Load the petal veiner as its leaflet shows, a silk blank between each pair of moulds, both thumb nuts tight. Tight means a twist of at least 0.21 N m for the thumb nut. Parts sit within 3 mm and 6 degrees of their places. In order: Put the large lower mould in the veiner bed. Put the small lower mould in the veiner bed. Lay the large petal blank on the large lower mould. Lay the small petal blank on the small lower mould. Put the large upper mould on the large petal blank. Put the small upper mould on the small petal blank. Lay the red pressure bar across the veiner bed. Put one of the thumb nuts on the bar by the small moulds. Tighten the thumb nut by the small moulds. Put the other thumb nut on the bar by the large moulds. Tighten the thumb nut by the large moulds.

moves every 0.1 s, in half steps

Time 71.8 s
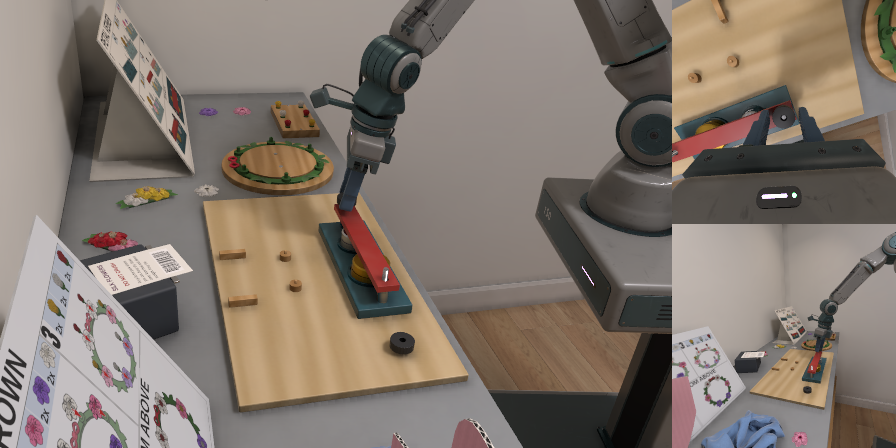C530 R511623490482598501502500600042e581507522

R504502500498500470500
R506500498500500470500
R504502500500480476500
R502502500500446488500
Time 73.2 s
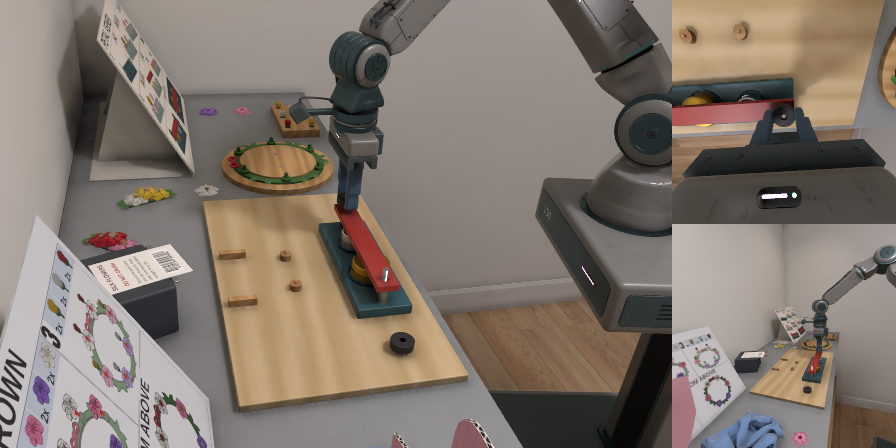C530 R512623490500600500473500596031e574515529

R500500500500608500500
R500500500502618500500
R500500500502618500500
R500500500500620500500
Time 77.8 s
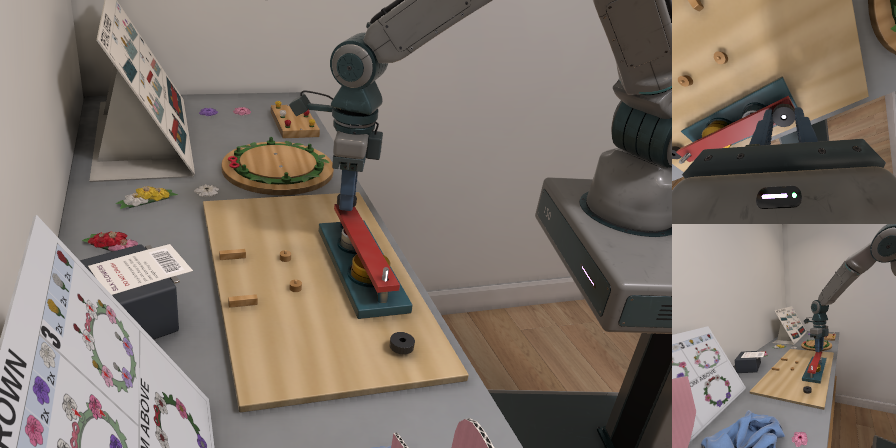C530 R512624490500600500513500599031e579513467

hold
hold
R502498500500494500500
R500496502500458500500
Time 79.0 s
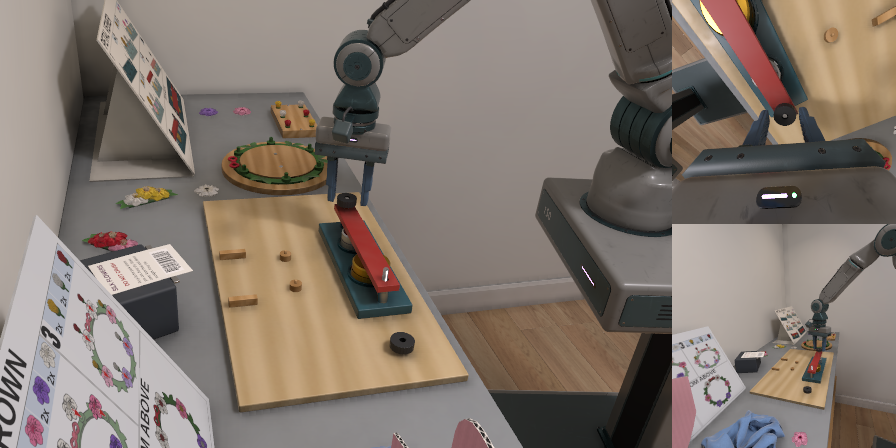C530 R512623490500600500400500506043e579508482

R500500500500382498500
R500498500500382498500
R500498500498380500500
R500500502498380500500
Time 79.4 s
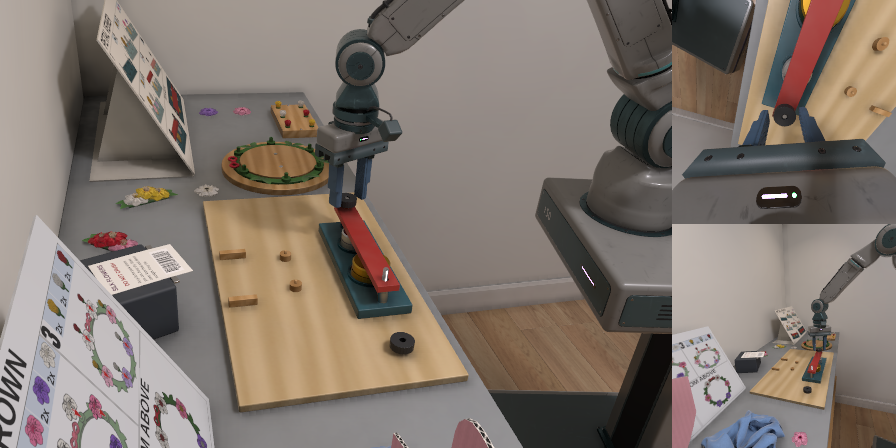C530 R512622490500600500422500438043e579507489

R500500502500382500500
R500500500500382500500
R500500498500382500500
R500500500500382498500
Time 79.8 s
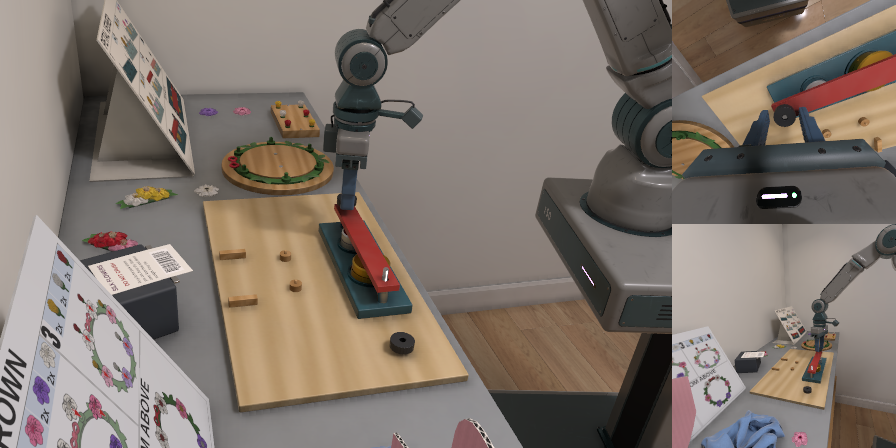C530 R512622490500600500504500400043e578506496

R500500500500380498500
R500500500500380500500
R500500500500382500500
R500500500500382500500
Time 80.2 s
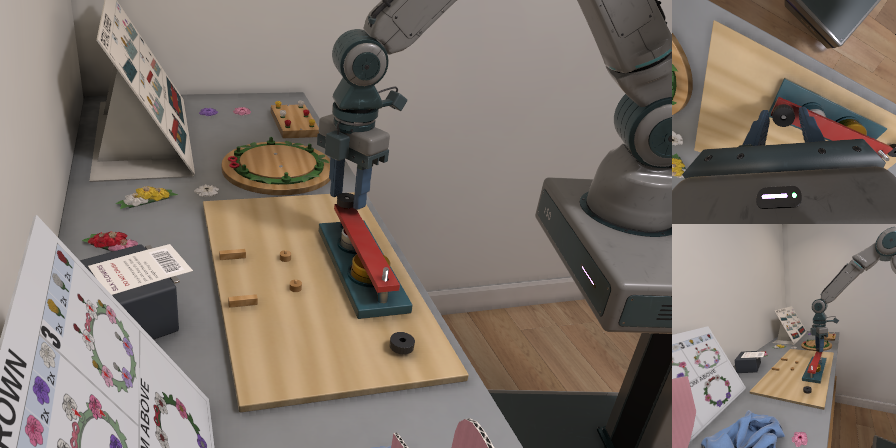C530 R512622490500600500577500436043e577507503

R500500500500382500500
R502500500500380500500
R500500500500380500500
R500500500500382500500
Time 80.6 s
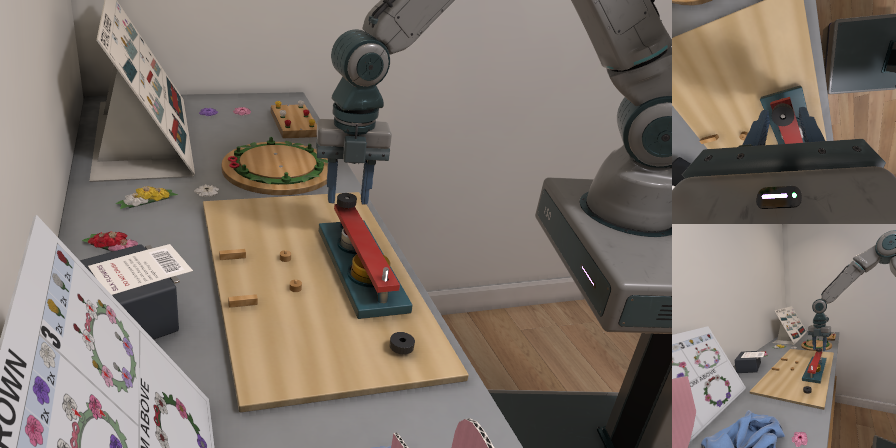C530 R512622490500600500599500515043e577508510

R500500502500382500500
R502500500500382500500
R500500500500382500500
R500500500500382498500
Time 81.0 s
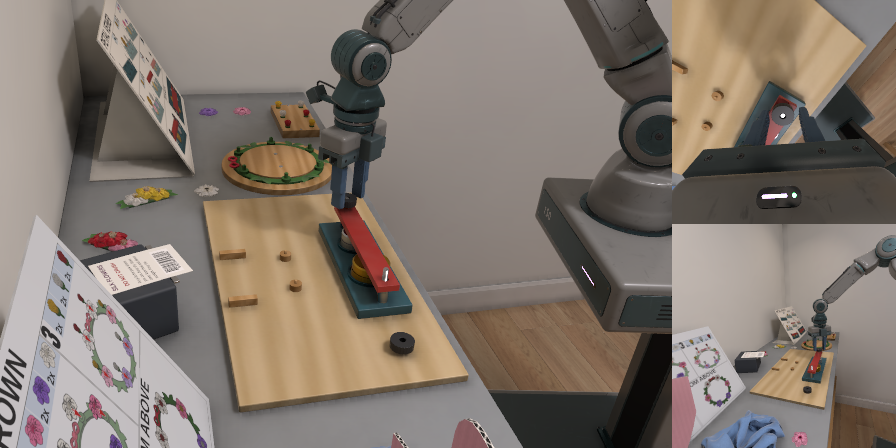C530 R512622490500600500564500577043e576510518

R500500500500380498500
R500500500498380500500
R500502500498386500480
R500502500500424500500
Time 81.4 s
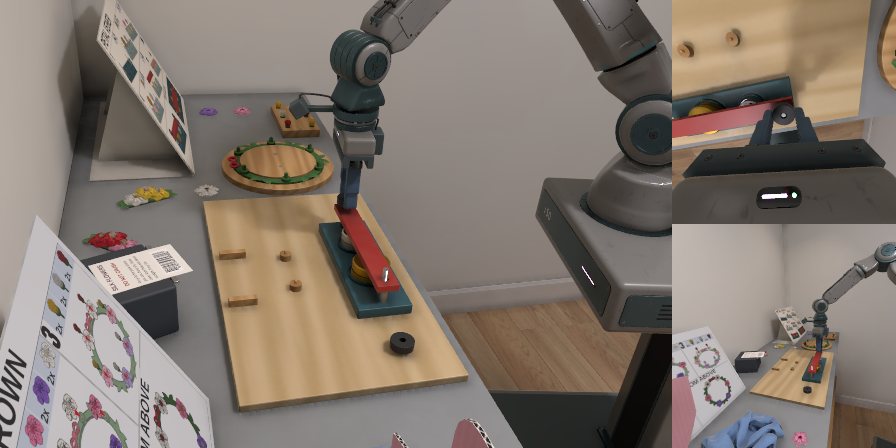C530 R512622490500600500486500599032e575514526

R500502500500472500500
R500502500500536500500
R500502500500586500500
R500502500500614500500
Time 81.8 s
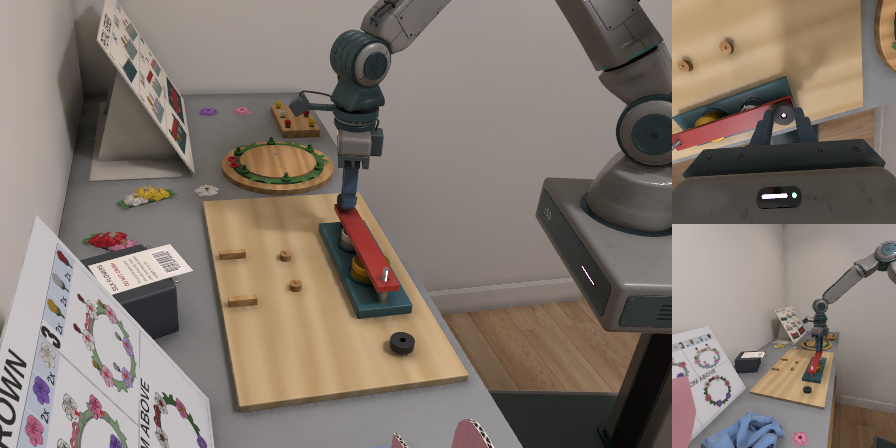C530 R512622490500600500500500600031e575513525

R500502500500620500500
R500502502500620500500
R500502502500620500500
R500502502500620500500
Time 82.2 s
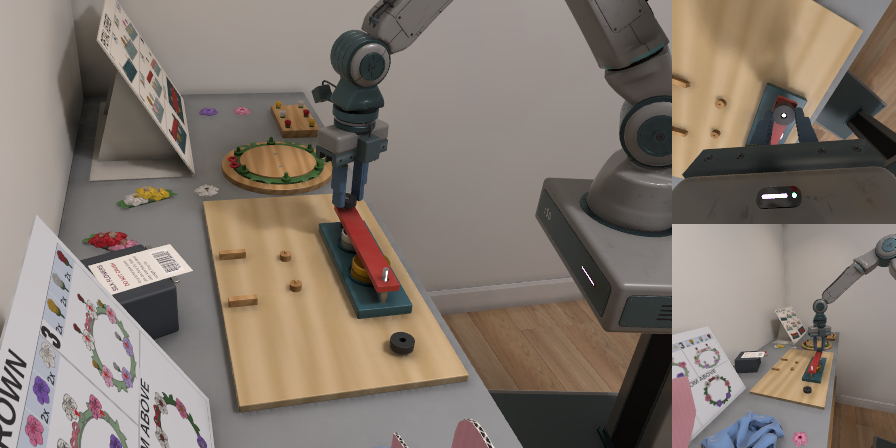C530 R512623489500600500581500559031e576510516

R500502504500620500500
R502502504502620500500
R502502504502620498500
R502502504500620498500
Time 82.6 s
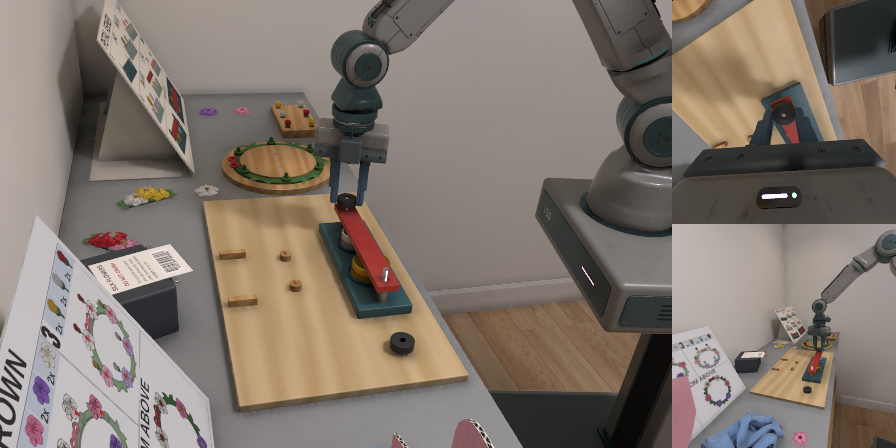C530 R511623489500600500598500479031e577508508

R504502504500618500500
R504502504502618498500
R504502504502620498500
R506502504500620498500
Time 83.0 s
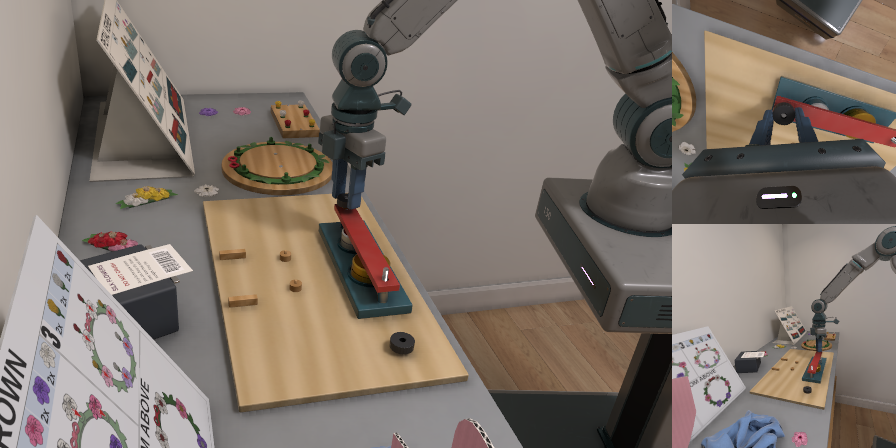C530 R511623490499600500550500413031e578507501

R506500504500620498500
R506500504500620498500
R506500502500620498500
R506500502500618498500
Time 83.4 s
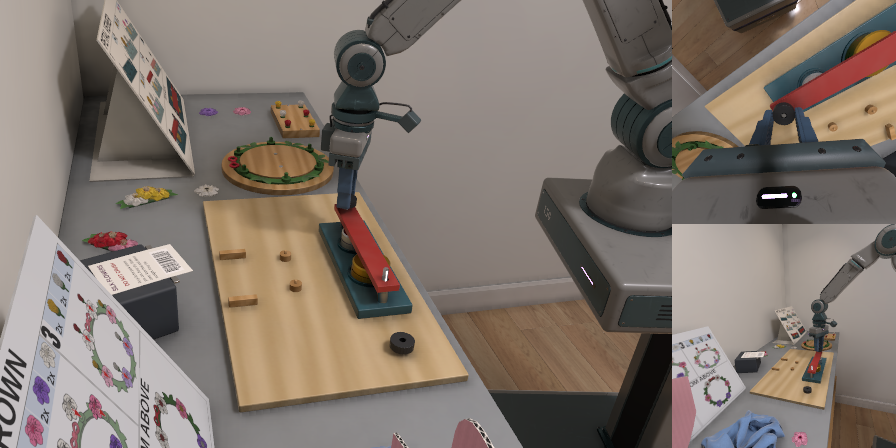C530 R511623490499600500479500402031e578507494

R506500502500618498500
R506500500500620498500
R506500500500620498500
R506500500498618500500
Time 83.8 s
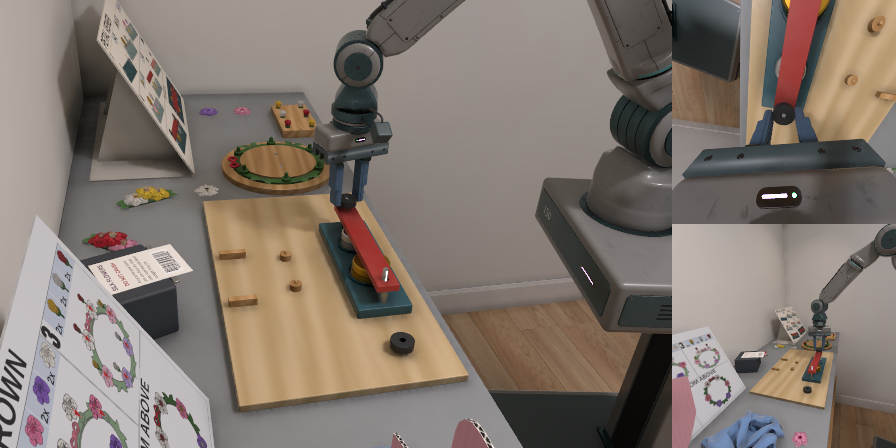C530 R511623490500600500409500459031e578507487

R504500500500618500500
R504500500500620500500
R504500500500620500500
R502500498500620500500
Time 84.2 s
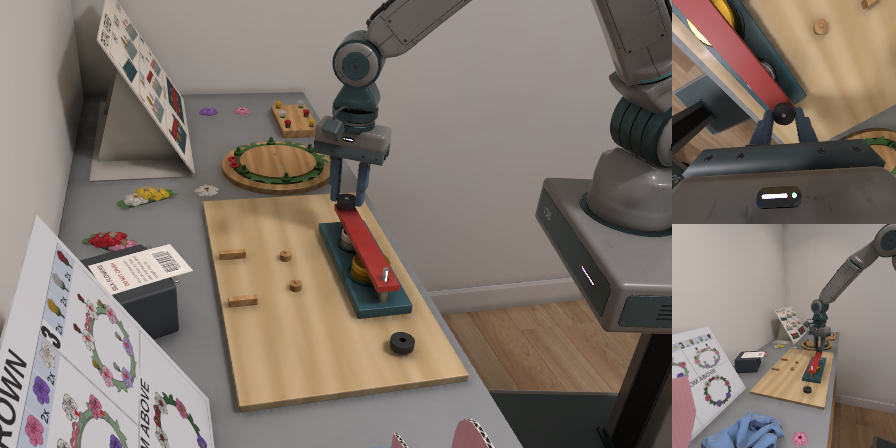C530 R512623490500600500409500541031e579508480

R502500498500618500500
R500500500500618500500
R500498500500618500500
R500498500500620500500
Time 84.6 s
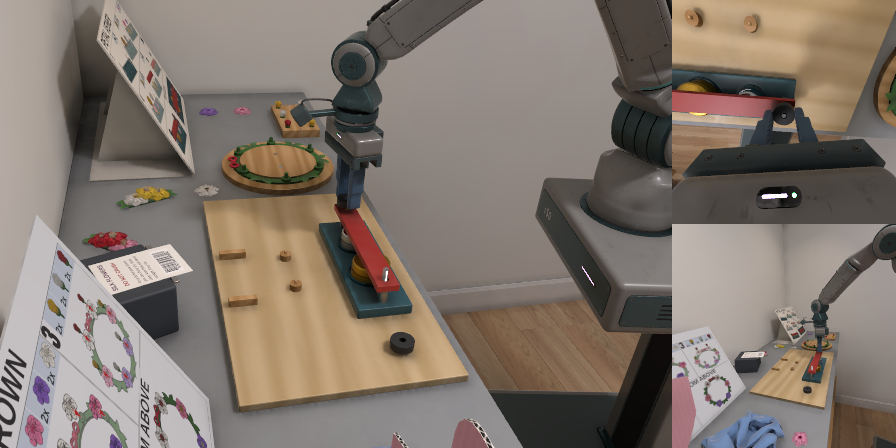C530 R512623490500600500469500595031e579511472

R500498500500614500500e500512466
R500498502500578500500
hold
hold
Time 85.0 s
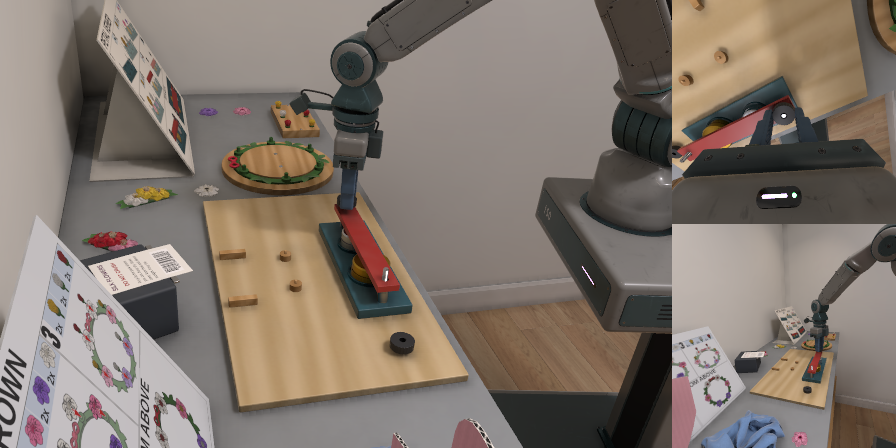C530 R512623490500600500513500599031e579513467

hold
R498498502500500500511
hold
hold
hold
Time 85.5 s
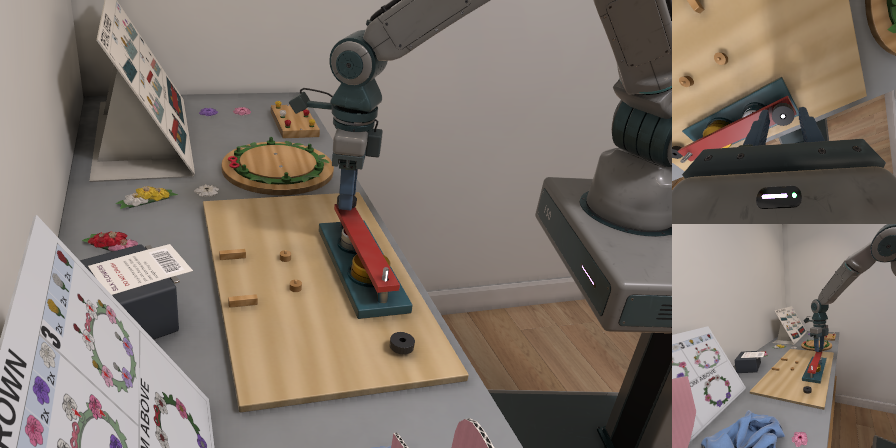C530 R512623490500600500514500599042e579513467

R502500500500478500500
R502500500500434500500
R500500500500398500500
R500500500500384500500
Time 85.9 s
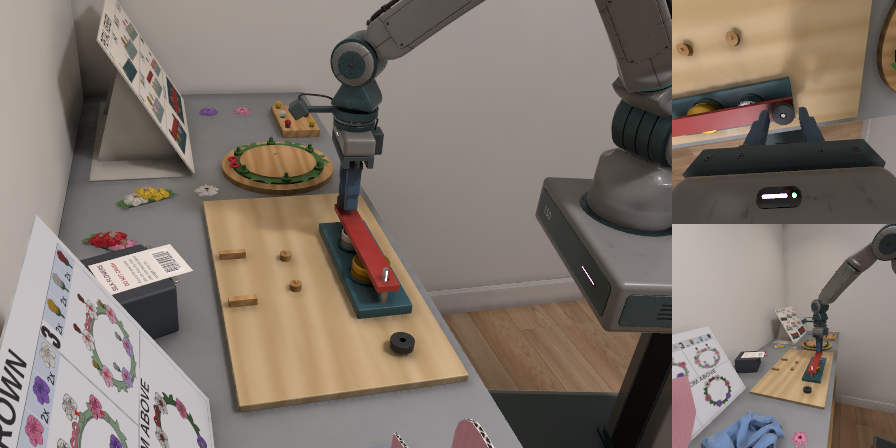C530 R512623490500600500485500599042e579511471

R500500500500382500500
R500500500500380500500
R500500500500380500500
R500500500500382500500
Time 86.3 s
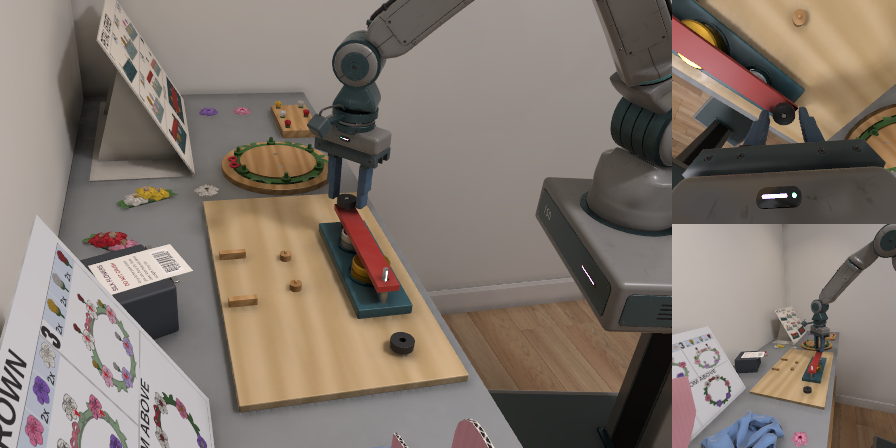C530 R512623490500600500411500546042e579508479

R502500500498382500500
R500500500500382498500
R500500500500380498500
R500500500500380500500
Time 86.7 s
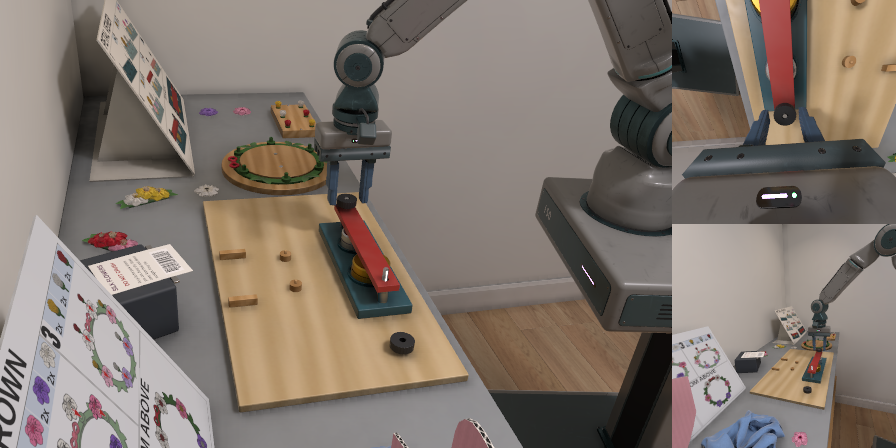C530 R512623490500600500406500465042e578507486

R500500500498382500500
R500500500500382500500
R500500500500382500500
R502500500500382500500
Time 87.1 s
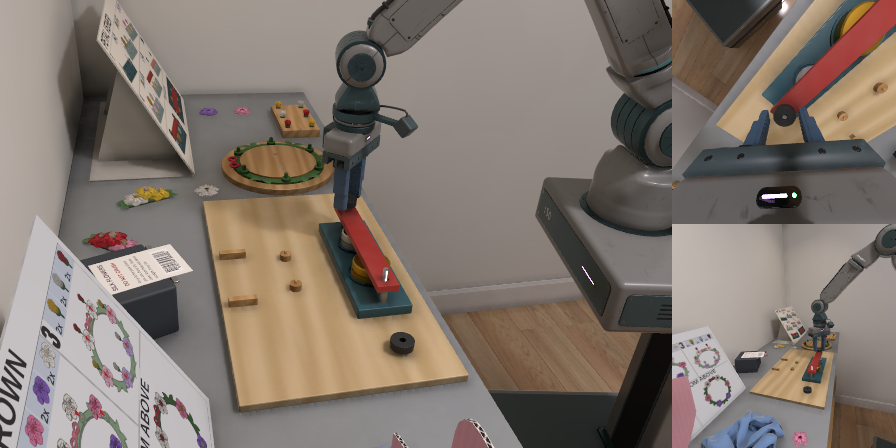C530 R512623490500600500463500407042e578506493

R500500500500382498500
R500500500500380498500
R500500500500380500500
R500500500500382500500
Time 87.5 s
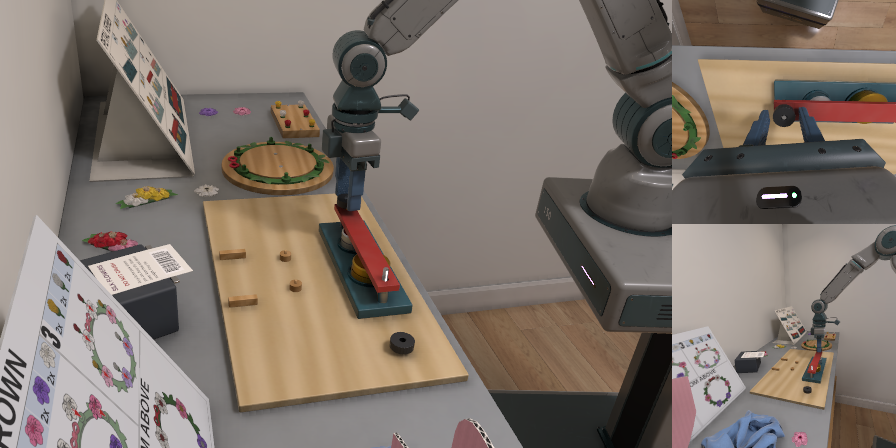C530 R512623490500600500545500411042e578507500

R500500500500382500500
R500500500500382500500
R500500502500380500500
R500500500500380500500
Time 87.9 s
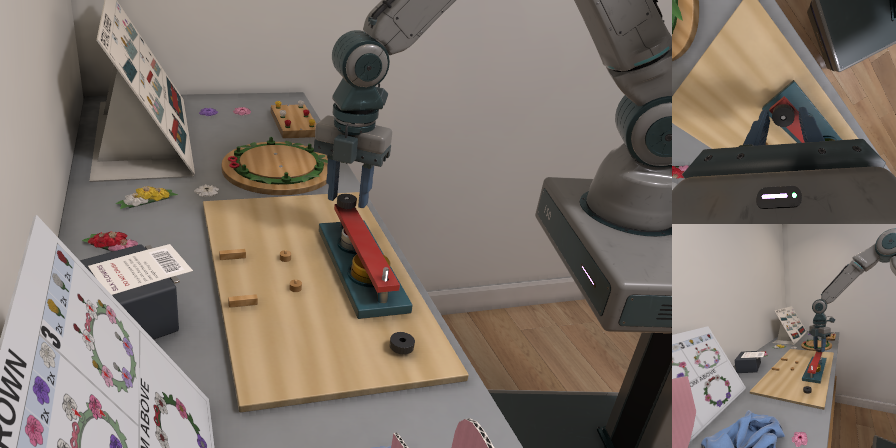C530 R512623490500600500596500473042e577507507

R500500500500382500500
R500500500500382500500
R502500500500382498500
R500500500500380498500
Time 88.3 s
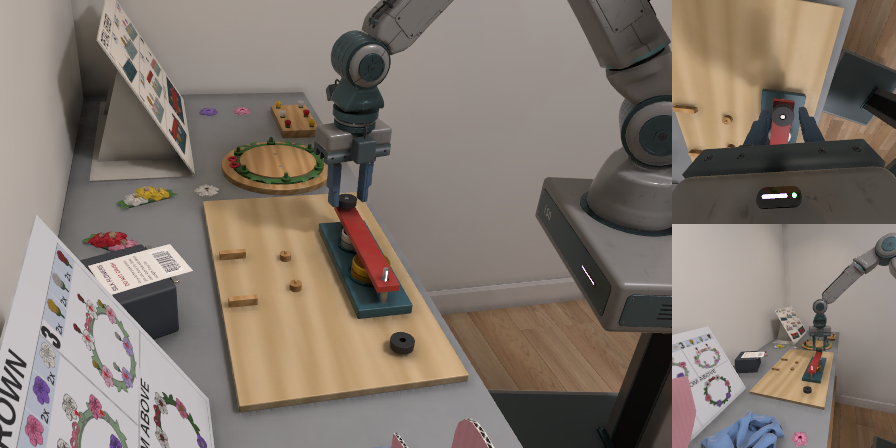C530 R512623490500600500584500554042e576509515

R500500500498380500500
R500500500498382500500
R500500500500382500500
R500500500500382500500
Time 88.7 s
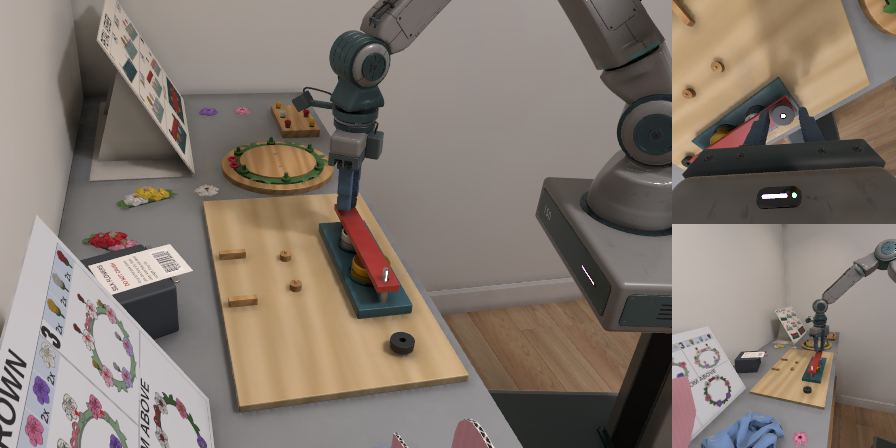C530 R512623490500600500517500599042e575512523

R500500500500402500481
R500502500500446500500
R500504498500504500500
R500504500500564500500
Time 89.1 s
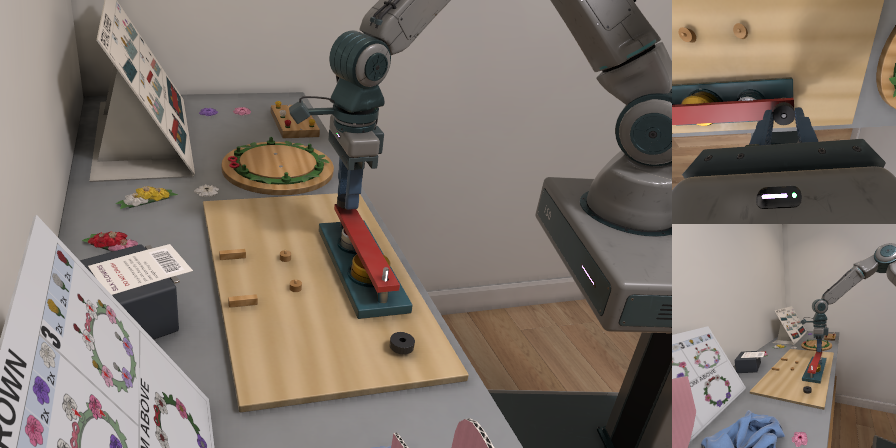C530 R512623490500600500476500597031e574514527

R500504500500604500500
R500504500500620500500
R500504502500622500490
R500502502500622500500
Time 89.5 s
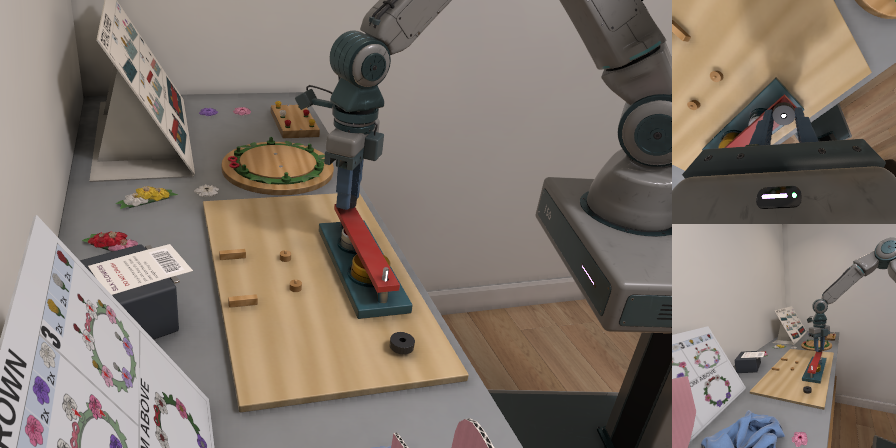C530 R512623490500600500548500587031e575511520

R500502502500624500500
R500502502500624500500
R500502504500622500500
R502502504502622500500
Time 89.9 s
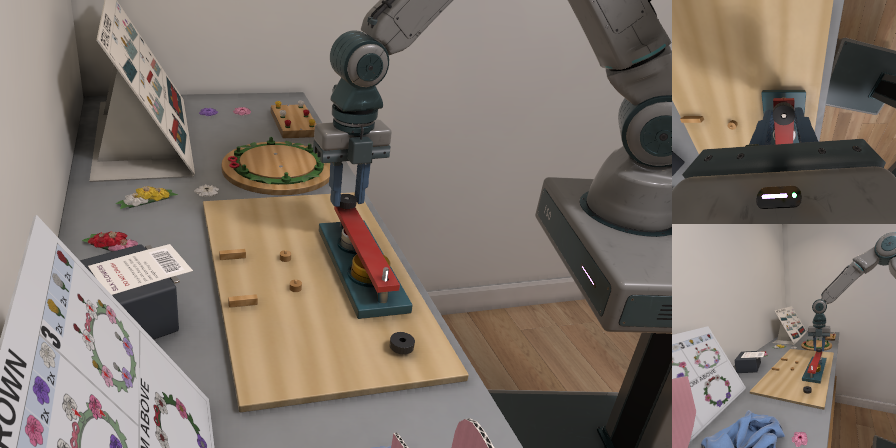C530 R511623489500600500595500532031e576509512

R502502504502624500500
R502502504502624500500
R504502504500624500500
R504502504500622500500
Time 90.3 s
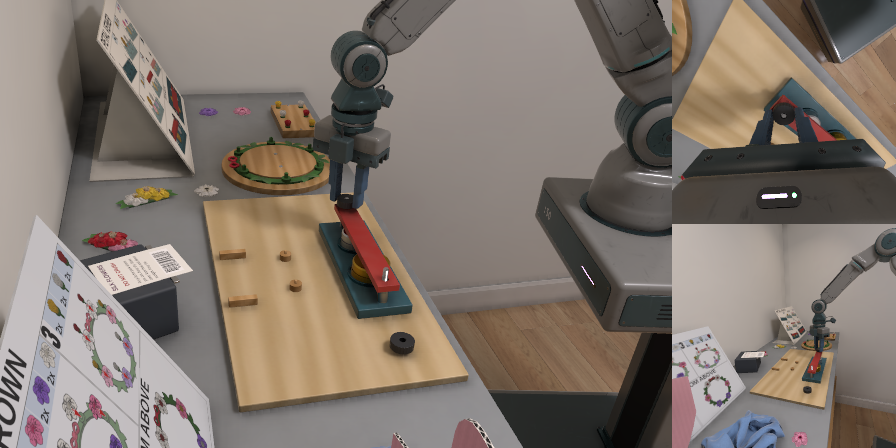C530 R511623489500600500582500443031e577507504

R504502504500622500500
R506502504502622498500
R506502504502624498500
R506502502500624498500
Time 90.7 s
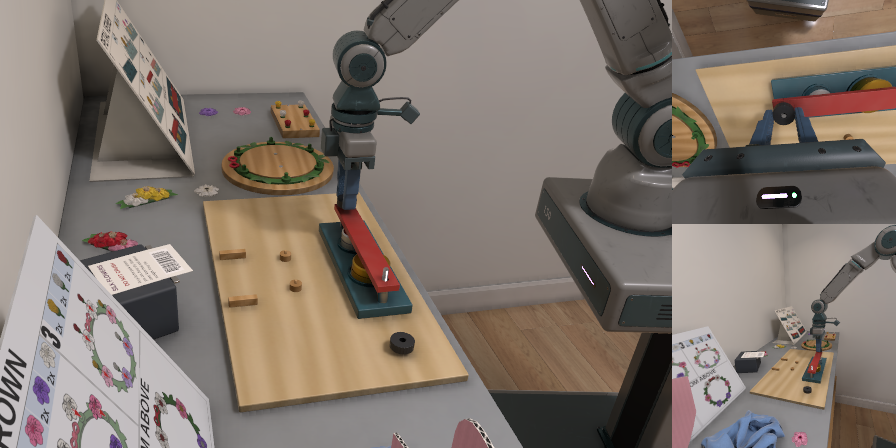C530 R511623490499600500512500401031e578507497

R506502502500624498500
R506502502500622498500
R506500502500622498500
R506500500500622498500
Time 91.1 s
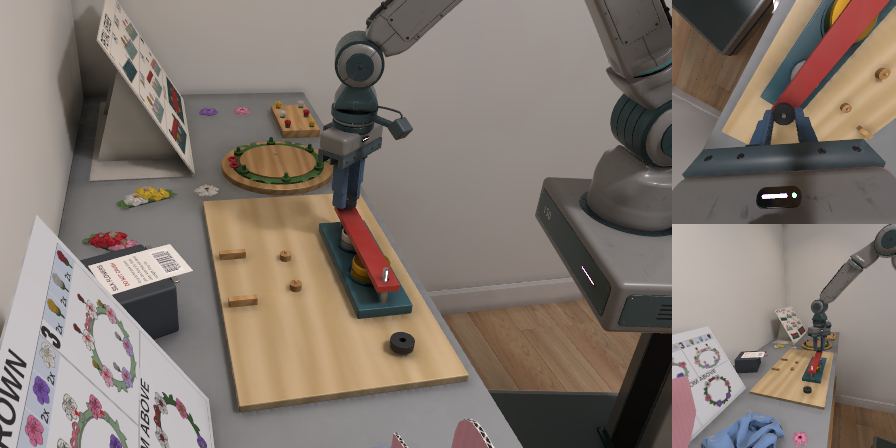C530 R511623490499600500434500424031e578507490

R504500500500624498500
R504500500500624500500
R504500500500622500500
R504500500500622500500
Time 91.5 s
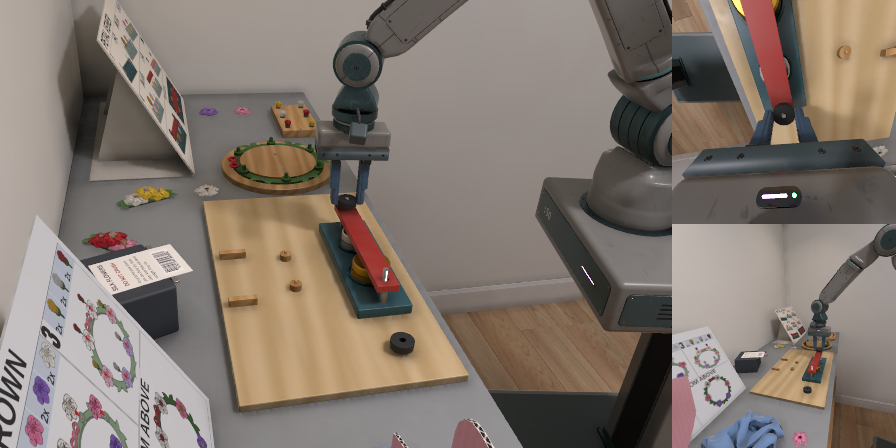C530 R511623490500600500400500498031e579508483

R502500500500622500500
R502500500500622500500
R502500500500622500500
R500500500500622500500
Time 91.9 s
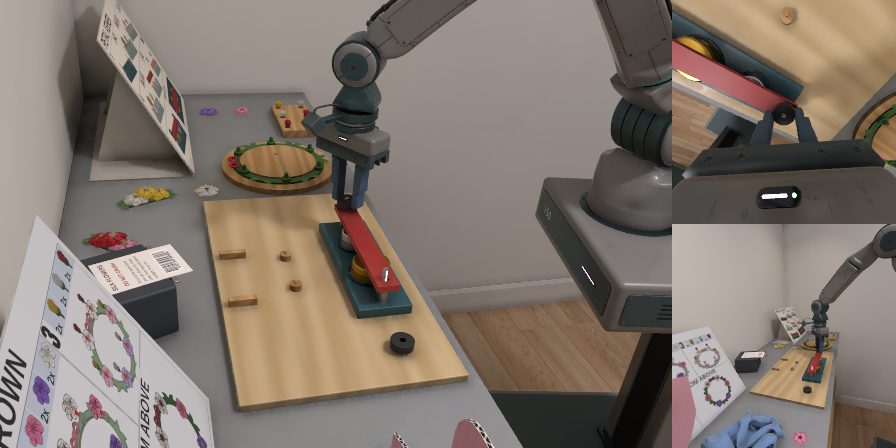C530 R512623490500600500425500566031e579510475

R500500500500622500500
R500500500500620500500e502516464
R500498500500598500500
R500498502500554500500
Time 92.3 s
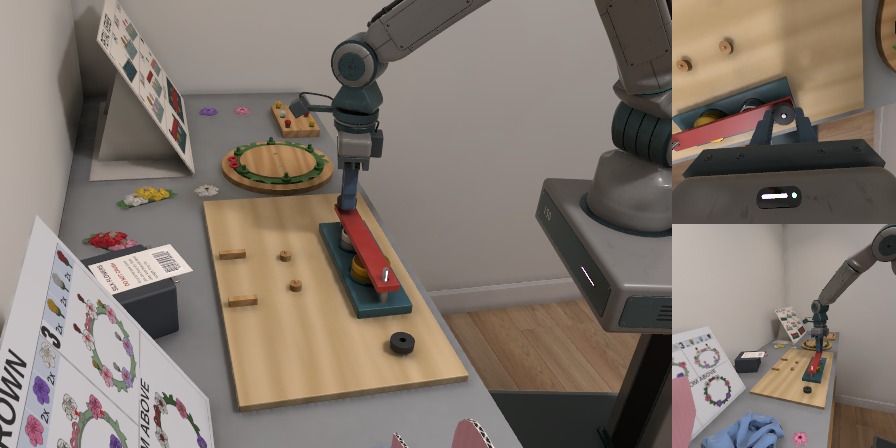C530 R512623490500600500499500600031e579513468

hold
hold
R500498502500500500512
hold
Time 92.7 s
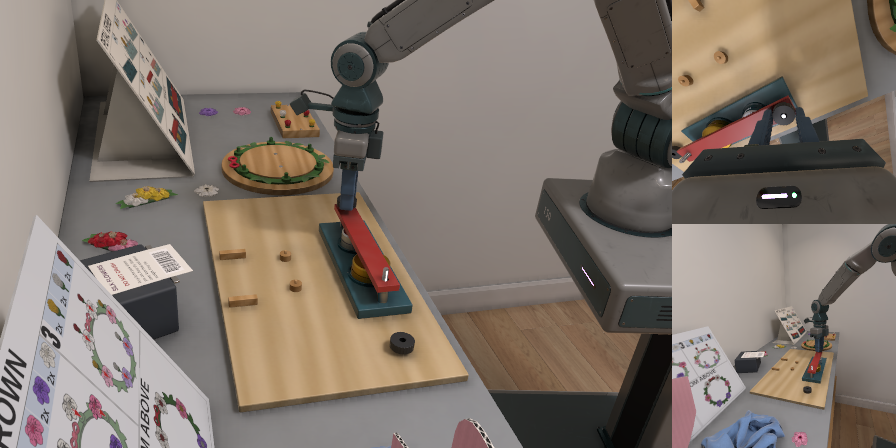C530 R512623490500600500513500599043e579513467

R500500500500494500500
R500502500500458500500
R500500500500414500500
R500500500500388500500
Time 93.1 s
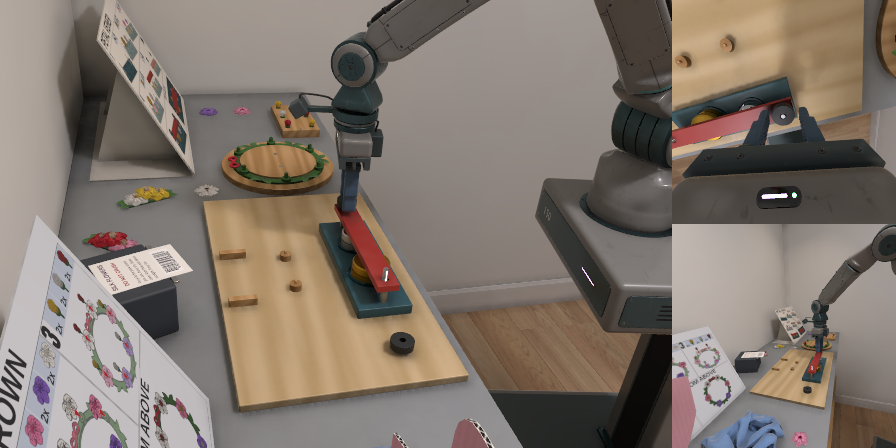C530 R512623490500600500485500599043e579512470

R500500500500382500500
R500500500500382500500
R500498500500382500500
R500500500500380500500
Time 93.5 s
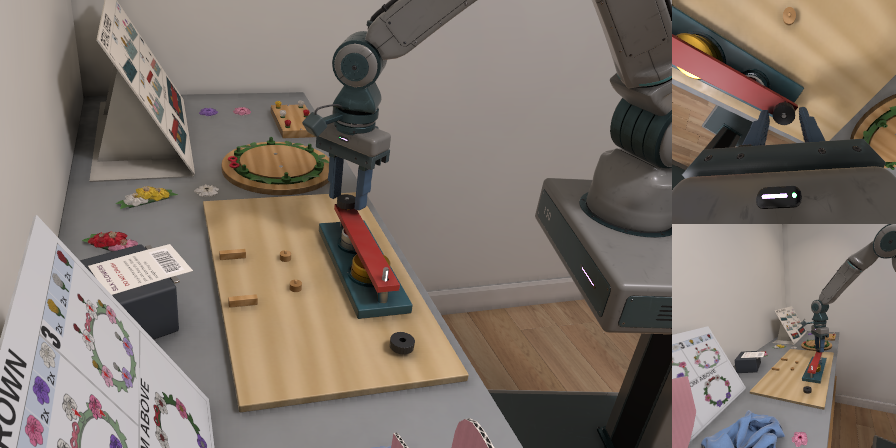C530 R512623490500600500423500564043e579509478

R500500500500380500500
R500500500500382498500
R500500500500382498500
R500500500500382500500
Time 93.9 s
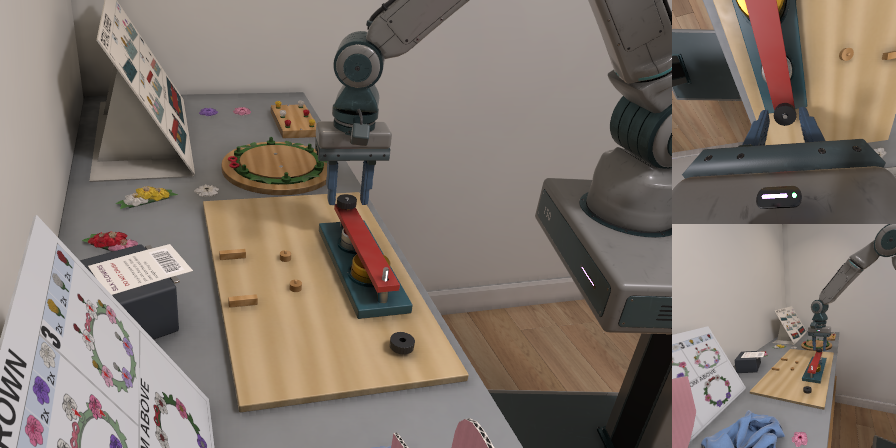C530 R512623490500600500403500475043e579508485

R500500500498382500500
R500498500500382500500
R500500500500382500500
R500500500500382500500
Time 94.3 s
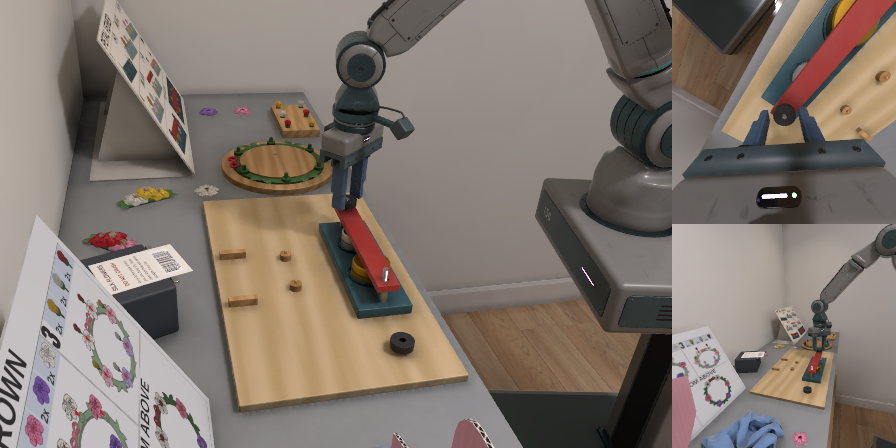C530 R512623490500600500453500412043e578507492

R502500500500382498500
R500500500500380498500
R500500500500380500500
R500500500500382500500
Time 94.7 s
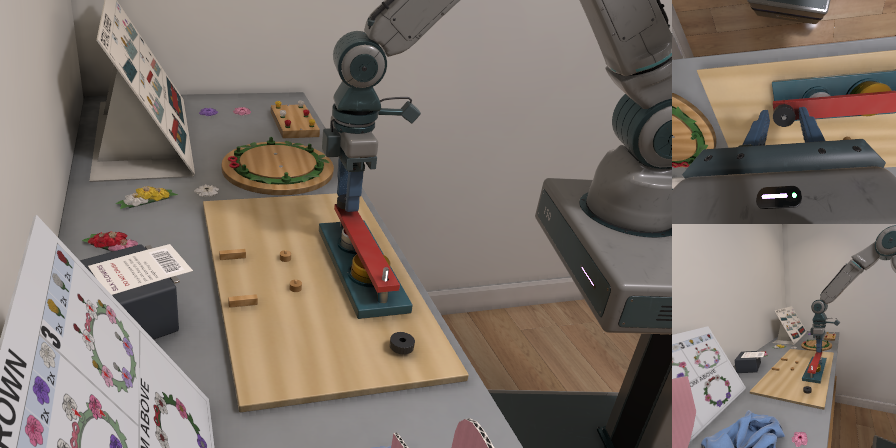C530 R512623490500600500535500406043e578507499

R500500500500382500500
R500502500500382500500
R500500500500382500500
R500500500500382500500
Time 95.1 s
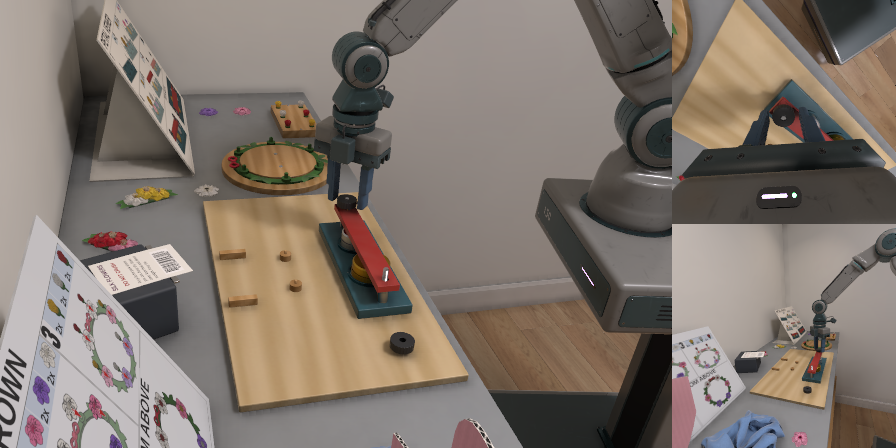C530 R512623490500600500588500453043e577508506

R500500500500382500500
R500500500500382500500
R500500500500382498500
R500500500500382498500
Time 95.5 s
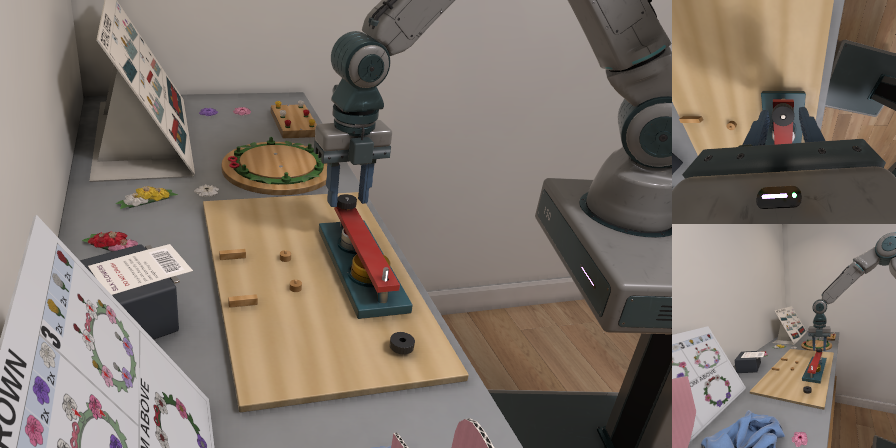C530 R512623490500600500590500543043e576509513

R500500500500382500500
R502500500498380500500
R502500500498380500500
R500500500500382500500
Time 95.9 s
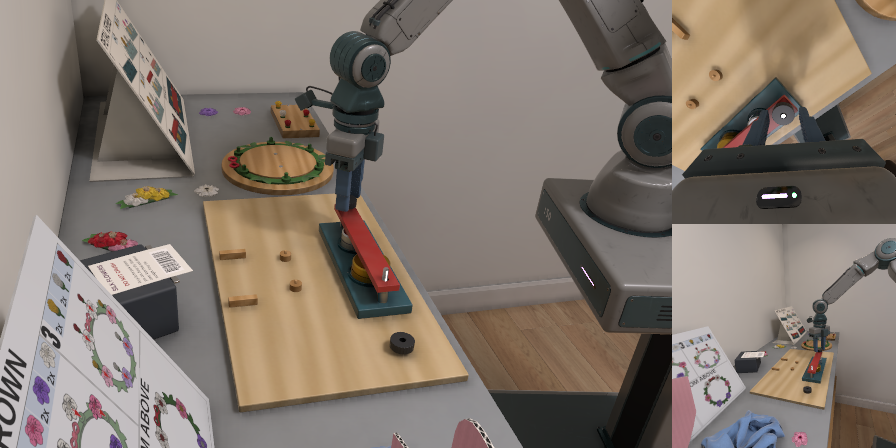C530 R512623490500600500538500593043e575512522

R500500500500388500480
R500502500500424500500
R498504500498472500500
R498504500498532500500
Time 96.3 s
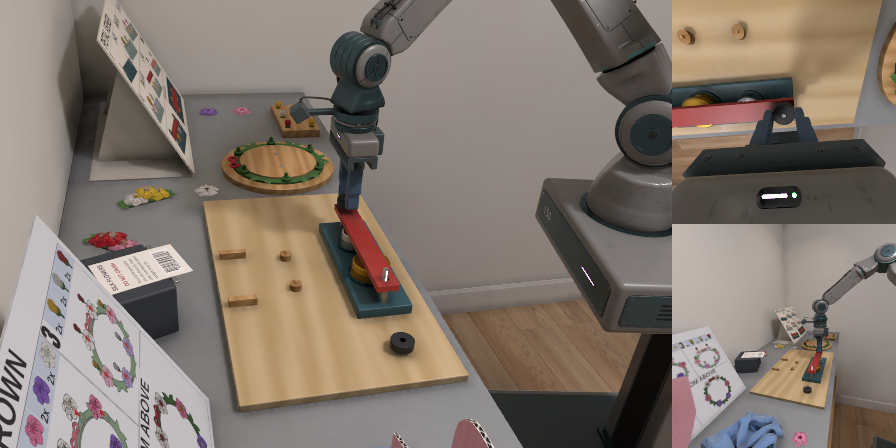C530 R512623490500600500475500597031e574515527

R498504500500582500500
R498504500500608500500
R498504500500614500500
R498504502500616500500
